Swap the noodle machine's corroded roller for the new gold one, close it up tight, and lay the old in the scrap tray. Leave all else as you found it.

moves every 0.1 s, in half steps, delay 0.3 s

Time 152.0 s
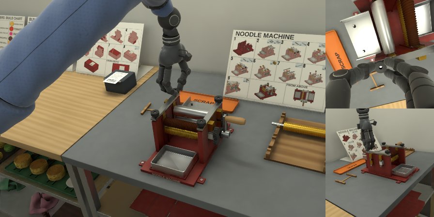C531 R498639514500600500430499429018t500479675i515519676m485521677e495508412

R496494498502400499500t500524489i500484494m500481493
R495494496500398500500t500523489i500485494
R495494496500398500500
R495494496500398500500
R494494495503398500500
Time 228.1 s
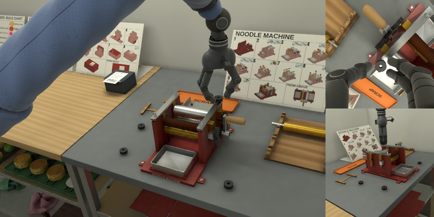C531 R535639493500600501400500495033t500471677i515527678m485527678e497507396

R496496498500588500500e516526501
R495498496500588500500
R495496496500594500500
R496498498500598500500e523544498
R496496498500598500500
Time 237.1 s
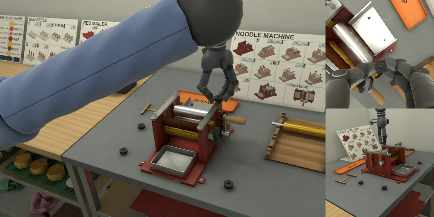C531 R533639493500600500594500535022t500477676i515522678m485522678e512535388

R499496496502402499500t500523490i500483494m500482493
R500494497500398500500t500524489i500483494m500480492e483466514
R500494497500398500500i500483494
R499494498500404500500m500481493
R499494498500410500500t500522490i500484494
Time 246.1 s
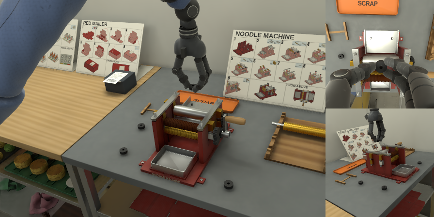C531 R509630502500600501582500443016t500480675i515519677m485519678e481488405

R375532535500554503500
R380540535501554502500
R381548534501556502500
R386558533501554502500
R392566531502554503500e501544583
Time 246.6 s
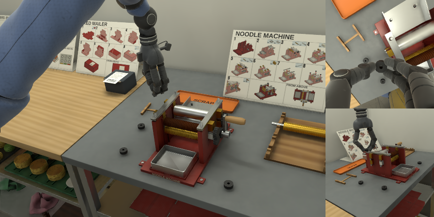C531 R479636512501600499548499412016t500480675i515519677m485519678e486496414

R405578529502554503500
R416588524502552503500
R438592517501548502500
R458590510501544502500
R478576504501534502500
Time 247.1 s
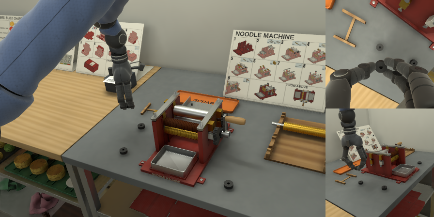C531 R448656521501600499495499400016t500480675i515519677m485519678e485505436

R490560500504522502500
R497542500504510502500
R500530497t500511496i500492498m500490497
R499516498t500504499i500497499m500496499
R497504500500500500500t500499500i500501500m500501500
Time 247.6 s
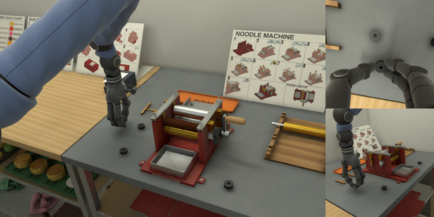C531 R441676524500600500465500406016t500480675i515519677m485519678e484518452

Rt500498500i500502500m500502500
Rt500497500i500503500m500503500
Rt500496500i500504500m500504500
Rt500494500i500506500m500506500
hold
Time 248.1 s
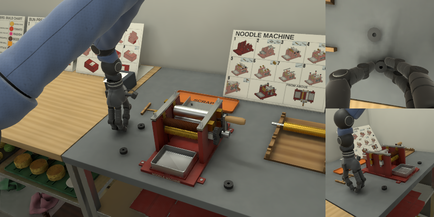C531 R441680524500600500465500406021t500478676i515521678m485521678e485521454

hold
hold
hold
Rt500500501
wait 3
R498472497
R500444497502504499500t500501500
R513412491502522499500t500504499i500498500m500497500
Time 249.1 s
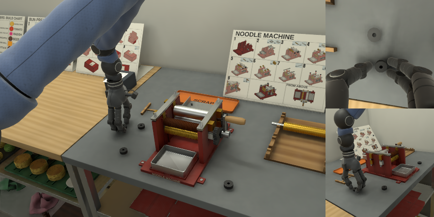C531 R441680524500600500465500406033t500471677i515527678m485527678e485521454

R528396480500540500500t500501500m500499500
R545398470498548501500i500499500
R558410464497550500500
R567424459497548500500
R573432457497548500500
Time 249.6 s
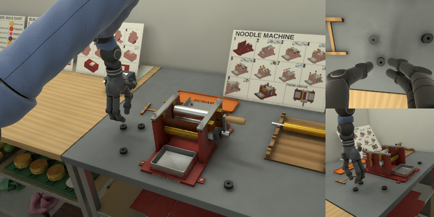C531 R444664522500600501451501413030t500474676i515526678m485526678e488514442

R578438454497546500500
R580444450497546500500e514488421
R581450449498546497500e481446432
R589450446498550497500e468430435
R598450442499552498500e485460427
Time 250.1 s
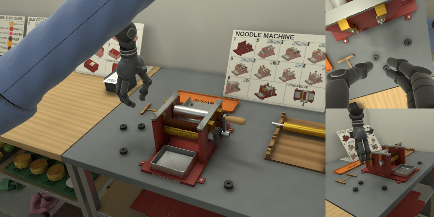C531 R462644512499600501419500442030t500473677i515526678m485526678e498514416

R606454439499554498500e504492420
R609462436497556500500e509504427
R609468436497556500500e506504437
R609472436499554498500e504502443
R605478437498552497500
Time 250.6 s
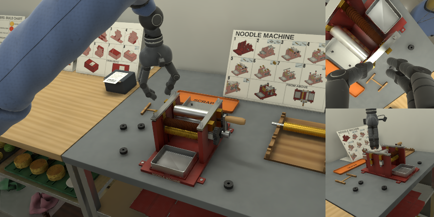C531 R487632498500600501401500484030t500473677i515526678m485526678e495504394

R599486439498550497500
R583504450499544498500
R564520462499536498500
R535528477499522498500
R511526492
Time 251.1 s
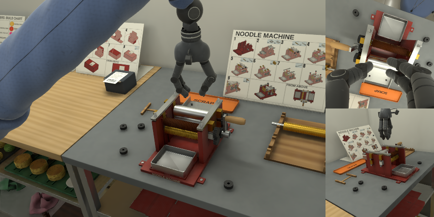C531 R515626481499600501405499533031t500473677i515526678m485526678e496504377

R498516497
R496506498
R498498497499500498500
hold
R499498498m500499500
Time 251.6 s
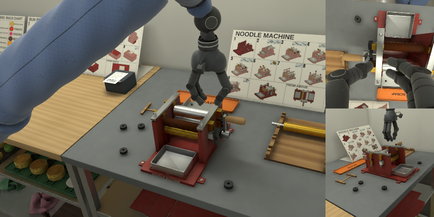C531 R524632476499600500413499549031t500473677i515526678m485526678e499509374

R499512498
R498530497
R498540497
R499540496t500504500i500498501m500497500
R499532496t500505500i500491501m500495500
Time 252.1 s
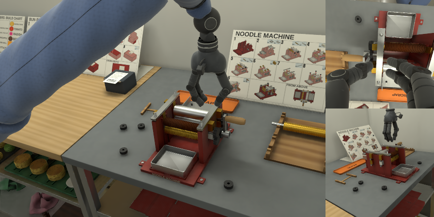C531 R525633476500600500413500549030t500473677i515526678m485526678e499509375

R498524497t500505500i500494500
R496510498t500505500i500494500m500495500
R496502498t500505500i500499500m500495500
Rt500504498i500495498m500497499
R498498497500498500500t500512495i500489496m500492497
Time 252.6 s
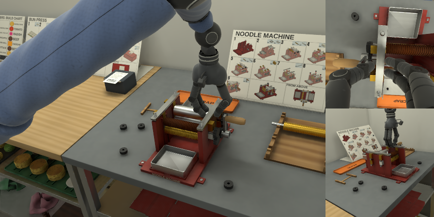C531 R525644476500600500413500549021t500477677i515521679m485522678e502514376

Rt500519491i500483493m500486494
R499496498t500520491m500485494
R499494498t500521490i500483493m500485494
R498482497t500521490i500482493m500484493
R498468497i500481493
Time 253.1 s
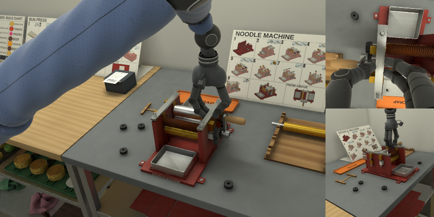C531 R525644476500600500412500548015t500481676i515518678m485518678e503515376

R499458498502502499500
R497456502500504500500
R486450518500514500500
R475444540500526500500
R457450570500536500500e505506558
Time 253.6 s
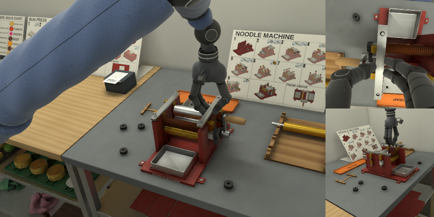C531 R525640476500600500413500548014t500482675i515518678m485518677e501513375

R443466595500544500500e509516582
R439484600500544500500e513524589
R443494595501542502500e514532588
R446502586501540502500e518542583
R451506579501536502500
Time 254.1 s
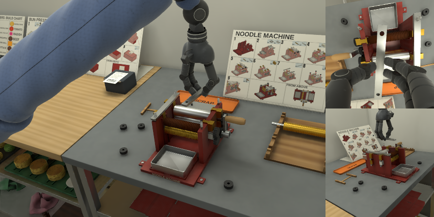C531 R516628490501600500428501569014t500481675i515518678m485518677e501512385

R452508577503534500500
R453510575503534500500e482498582
R453514575503534500500e464476587
R453516575503534500500e448458592
R453524578503536500500e440458598
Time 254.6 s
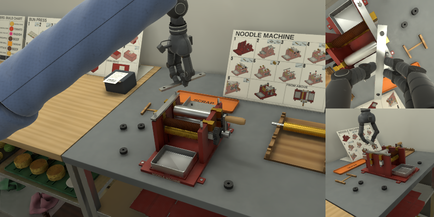C531 R503630514500600499457501590014t500481675i515518678m485518677e502518407

R449530583503538500500e452486598
R450540585503542500500e472522594
R452550584503542500500
R456562579503542500500
R457574570504544499500
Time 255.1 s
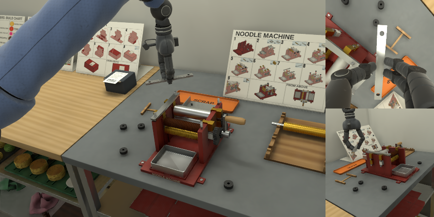C531 R491637536500600498489502599014t500481675i515518678m485518677e488508433

R465580555504542499500
R477576534503536500500
R489562515503526500500
R497544502
R499524498504504499500
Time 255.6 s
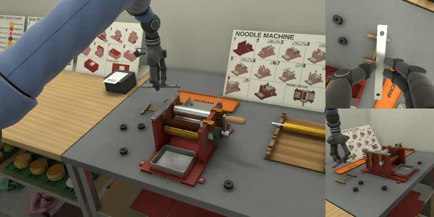C531 R480654555500600498525501597014t500481675i515518678m485518677e483521456

R498506497
hold
hold
hold
R497516500
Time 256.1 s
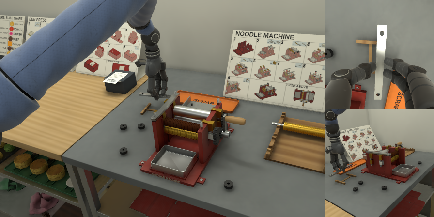C531 R478668558500600500540500592014t500481675i515518678m485518677e485528460

R495534504500502500500
R495540503
R494532502
R496526498
R498522497t500516494i500485494m500488496
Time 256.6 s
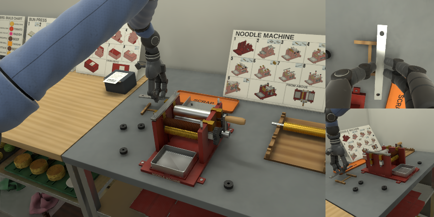C531 R477672559500600500540500591014t500481675i515518678m485518677e485530462

R500512497t500505498i500495498m500496499
Rt500499500i500501500m500501500
Rt500498500i500502500m500502500
Rt500497500i500504500m500503500
Rt500497500i500504500m500504500
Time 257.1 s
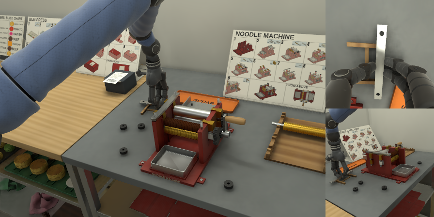C531 R477679559500600500541500591014t500481676i515518678m485518677e485534464

Rm500503500
Ri500503500
Rt500498500m500502500
Ri500502500
hold
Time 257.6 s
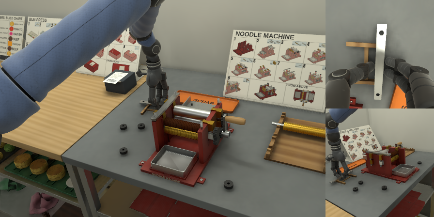C531 R477680559500600500541500591024t500476676i515523678m485523677e485534464

Rt500498500
Rt500498501m500501501
R496492498
R496474498t500498501
R498450494500498500500t500497501i500501500m500501500
R502422476500478500500t500499500
R505410452500456500500
R508412435500446500500
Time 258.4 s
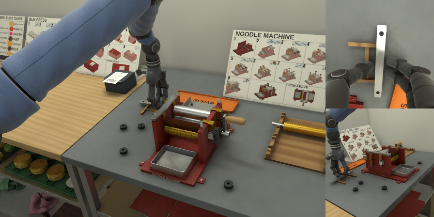C531 R477678559500600500541500591029t500474677i515525678m485525678e485533463

R509420427499444498500e518458433
R510428424497446500500e517462431
R510432424497448500500
R510436421497448500500
R510436419497446500500
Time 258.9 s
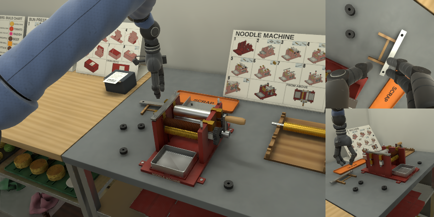C531 R479657547500600501506499600030t500473677i515526678m485526678e489521447

R512438417497448500500
R512440417497448500500e516480422
R511446416497448500500
R511450416497450500500
R511454416498450497500
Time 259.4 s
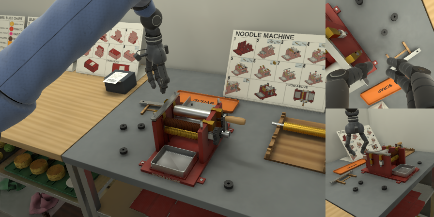C531 R483640525500600501455499589031t500473677i515526678m485526678e493510424

R511458413498450497500
R511476423497456500500
R508498440497464500500
R504518465497478500500
R500524486
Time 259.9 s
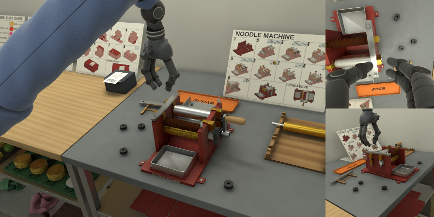C531 R487628503500600501420500560031t500473677i515526678m485526678e495504400

R498516497
hold
hold
hold
R498514497
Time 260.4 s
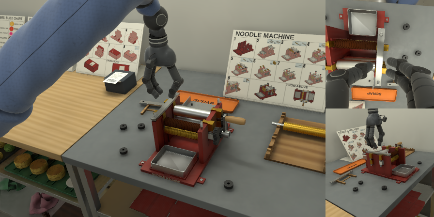C531 R488633497500600500413500549031t500473677i515526678m485526678e496505394

R499534498
R499544498500498500500e514524517
R499540498t500504500i500496500m500496500
R498530497t500505500i500495500m500495500
R496520495t500505500i500495500m500495500
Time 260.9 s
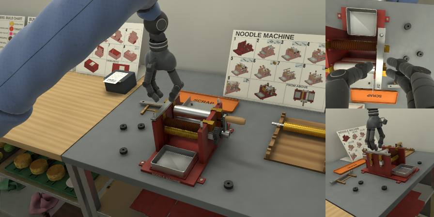C531 R487636497500600500413500549031t500473677i515526678m485526678e497507395

R498510497t500505500i500495500m500495500
Rt500505500i500495500m500495500
Rt500503499i500498499m500498499
Rt500509496i500493497m500493497
Rt500517492i500487494m500487494
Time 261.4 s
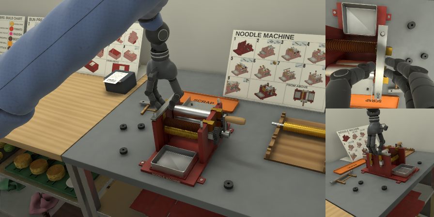C531 R488644497500600500412500548019t500479677i515520678m485520678e499510398

Rt500520491i500485494m500485494
R498492497t500521491i500484494m500484494
R496480498t500521491i500483494m500483494
R496466498
R497456500500504500500
R496456505500510500500
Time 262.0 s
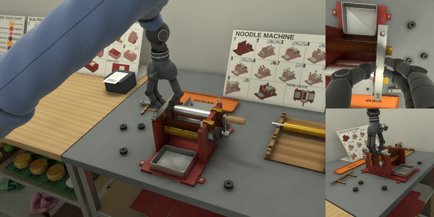C531 R488644497500600500412500548014t500482675i515519677m485518677e499510397

R487466529500530500500
R476482559500548500500
R471504573498558501500e512538575
R470522575500560500500
R470528571500558500500
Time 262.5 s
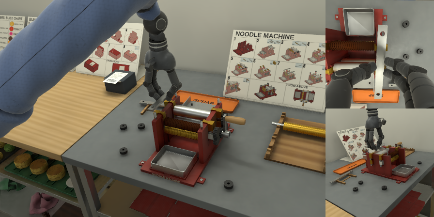C531 R487636498500600500415500553014t500482676i515518677m485518678e497507398

R469530569503558500500e492522582
R470536568503560500500e477506585
R473540569503562500500e476510586
R471546570503564500500e484530583
R473554569503566500500
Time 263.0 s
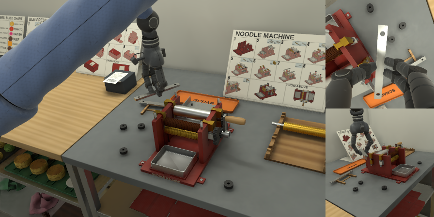C531 R479642519500600499459501591014t500482676i515519678m485518678e497514419

R475560565503566500500t500519491
R479562552503562500500
R484558536503550500500
R492544516504528499500
R497526502504510499500
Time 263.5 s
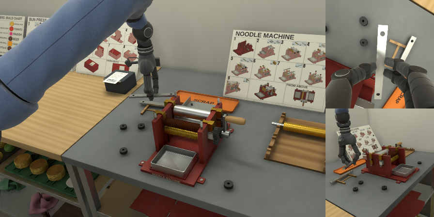C531 R472656538500600498517502599014t500482676i515518678m485518678e491520442

R499510496502502499500
hold
hold
R494514499
R493532497
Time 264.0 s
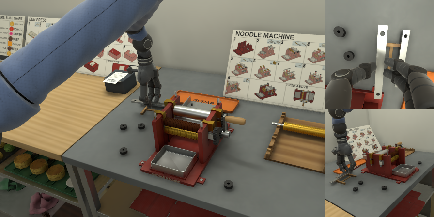C531 R470668543500600499540501592014t500482676i515518678m485518678e491527449

R494538499
R497530500
R498524497
R498520497t500515494i500487495m500487495
R498512497t500505498i500496498m500496498
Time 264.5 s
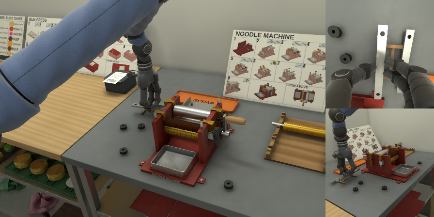C531 R470674544500600499540501592014t500482676i515518678m485518678e491530452

R498502497t500499500i500501500m500501500
Rt500498500i500502500m500502500
Rt500497500i500503500m500503500
Rt500497500i500504500m500504500
hold
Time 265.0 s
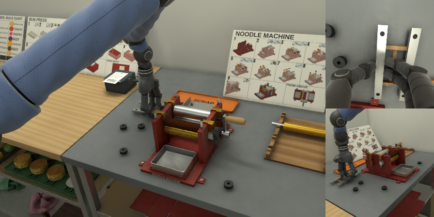C531 R470679543500600499540500592016t500480676i515519678m485519678e491532453

Rt500497500m500503500
hold
Rt500498500i500501500
Rt500498500
hold
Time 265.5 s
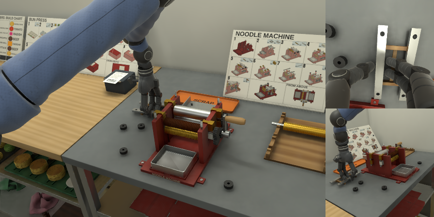C531 R470679543500600500540500592025t500476676i515524678m485524678e491532453

hold
R499472498
R498444494t500495500i500505500m500505500
R502416476t500491500i500509500m500509500
R508406453e528482433
R511410440500492500500
R514424433498482501500
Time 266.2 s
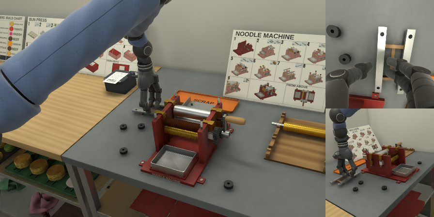C531 R470672543500600500540500592033t500471676i515527678m485527678e492530451

R514430433497474500500i500501500m500501500
R514436433497460500500
R513440432499446498500
R513444432499442498500
R513446432496442498500
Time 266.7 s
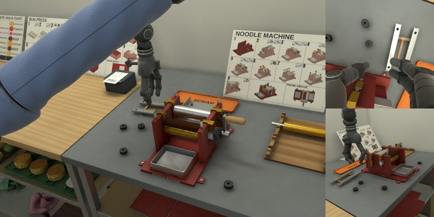C531 R474651527500600501526499597046t500465676i515534678m485533678e500525429

R514448433496442498500e496466444
R514450433497442500500e475432441
R516450422499438498500e451398432
R519450413499434498500e452410423
R516468420499440498500
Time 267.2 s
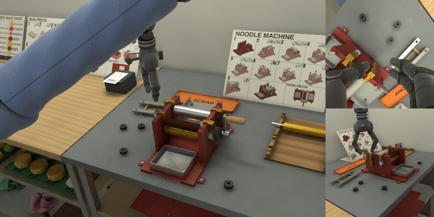C531 R477639511500600501479499598046t500465676i515534678m485534678e503520409

R514494438497450500500
R512516465497470500500
R503524488498488501500
R498518497
hold
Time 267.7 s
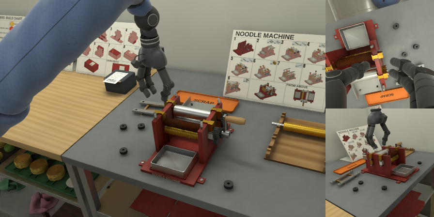C531 R481630492500600501432500573046t500465676i515534678m485534678e495502390

R495496496
hold
hold
hold
R499498498
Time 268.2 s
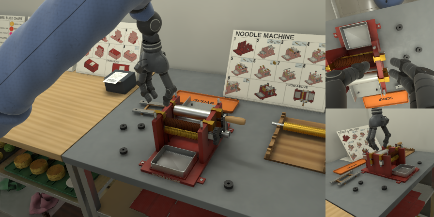C531 R482634490500600500428500569046t500465676i515534678m485534678e496504390

hold
hold
R498516497
R498534497t500502500i500498500m500498500
R500544497t500499500i500501500m500501500
R500540497t500503500i500498500m500498500
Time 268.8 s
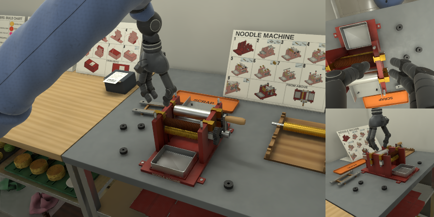C531 R482634490500600500428500569046t500465676i515534678m485534678e496504390

R498532497i500497500m500497500
R496522498t500511500i500489500m500489500e508512511
Rt500511500i500489500m500489500e503506508
R499500498t500501500i500499500m500499500
Rt500501499i500499499m500501499
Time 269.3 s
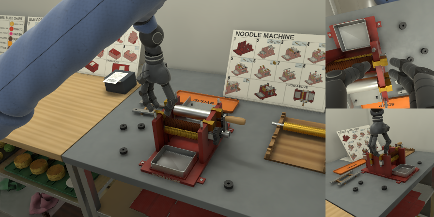C531 R483645490499600500428500569043t500467676i515532678m485532678e500510393

Rt500504498i500496498m500500499
Rt500507498i500494498m500496499
hold
Rt500507498i500493498m500496499
R496496498t500507498i500492498
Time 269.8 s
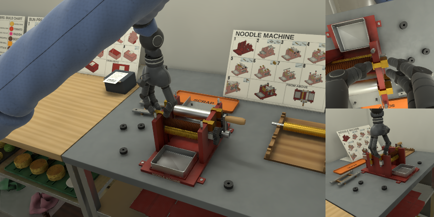C531 R483646490500600500428500569033t500472676i515528678m485526677e500510394

hold
R496494498m500498500
Rt500507498
hold
hold
